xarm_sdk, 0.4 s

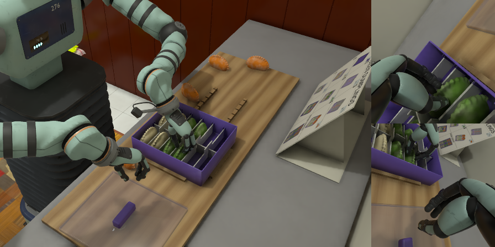R 517 -181 127, 0 0 -100, 62 78 0, 15, tips 13 26 105, 18 53 106, 3 53 105. L 537 8 72, 0 2 -100, -100 9 0, 14, tips 13 -26 105, 18 -53 106, 4 -53 106. Base. Camera 928 -603 842, -38 62 -68, 85 53 1
right.set_servo_cartesian([516.8, -181.0, 127.2, 179.9, -0.2, 141.6])
right.set_gripper_position(154)
right.move_thumb(12.7, 25.6, 104.7)
right.move_index(17.6, 52.8, 105.5)
right.move_middle(3.2, 52.8, 105.4)
left.set_servo_cartesian([537.4, 7.9, 72.5, 179.7, 1.3, -94.9])
left.set_gripper_position(151)
left.move_thumb(12.8, -25.6, 105.1)
left.move_index(17.8, -52.5, 105.6)
left.move_middle(3.6, -52.6, 105.7)
base.move(0.0, 0.0, 0.0)

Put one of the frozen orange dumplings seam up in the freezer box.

right.set_servo_cartesian([483.0, -153.9, 118.8, 179.9, -0.3, 150.0])
right.set_gripper_position(155)
right.move_thumb(13.0, 25.6, 104.4)
right.move_middle(3.3, 52.4, 105.3)
left.set_servo_cartesian([536.6, 39.1, 104.4, 180.0, 0.2, -89.2])
left.set_gripper_position(158)
left.move_thumb(13.0, -25.4, 105.1)
left.move_middle(3.7, -53.3, 105.7)
base.move(0.1, -0.1, 0.0)
